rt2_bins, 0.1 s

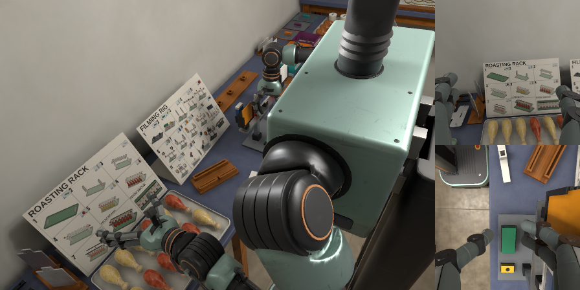R 385 -414 235, 2 16 -99, 100 3 2, 36, tips 0 -27 145, 12 26 147, -12 26 147. L 452 237 383, 98 -7 -18, -10 -99 -11, 126, tips 0 75 145, 12 -74 147, -12 -74 147. Base. Camera -2 448 1000, 43 -58 -69, -85 -51 -11

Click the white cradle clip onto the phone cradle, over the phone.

0 125 143 116 133 128 130 183 128 128 128 128 128 128 128 128 128 128 128 128 128 128 128 0 128 128 128 128 128 128 128 128 128 128 128 128
